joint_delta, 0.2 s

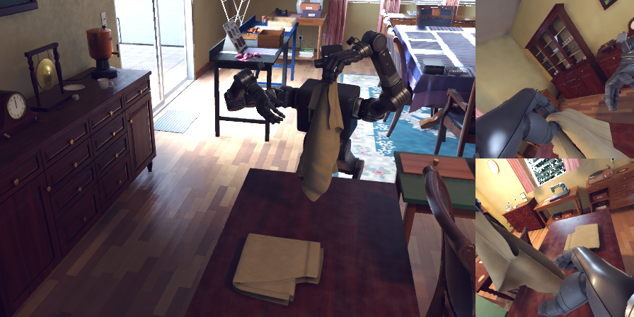R joints 105 30 -56 74 -70 71 -125, 568 -26 393, -36 79 -50, 93 32 -16, 78, tips 15 2 126, 21 95 126, 4 94 125, -12 96 122, -28 98 106. L joints 130 28 -56 55 90 -83 -1, 591 163 556, 34 -26 -90, -72 54 -43, 0, tips 16 -46 121, 20 -60 125, 4 -58 124, -13 -54 122, -28 -56 109. Torso joints 186. Base. Camera 2190 648 1026, -79 -43 -44, -48 88 0

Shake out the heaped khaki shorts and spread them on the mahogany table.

R493461522428536497485504t500497499i500501500m500500500r500498500l500499500 L491490514474522496453500t503477488i500519492m501506497r500499499l500500500
